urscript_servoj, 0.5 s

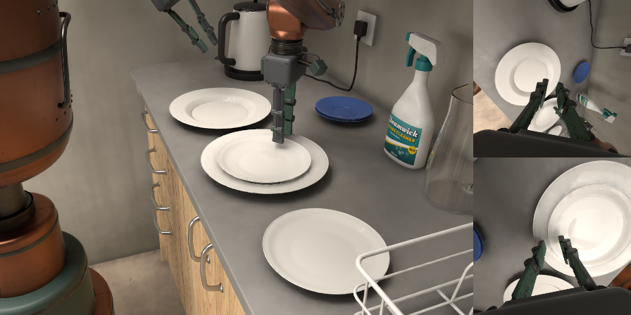R joints 88 44 -100 72 -76 64 -89, 620 -142 52, 3 2 -100, -76 -64 -3, 33. L joints 75 74 -72 122 -111 54 -47, 535 149 185, 51 -29 -81, 70 -40 59, 22. Torso joints 502. Camera 209 -935 495, 31 81 -50, 94 -35 0
servoj([1.5306, 0.7737, -1.7520, 1.2589, -1.3277, 1.1140, -1.5486]) # right
rq_move(193) # right
servoj([1.3171, 1.2962, -1.2638, 2.1276, -1.9387, 0.9427, -0.8200]) # left
rq_move(214) # left
set_torso([0.502])

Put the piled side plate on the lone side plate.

servoj([1.5222, 0.7676, -1.7532, 1.2514, -1.3314, 1.1070, -1.5505]) # right
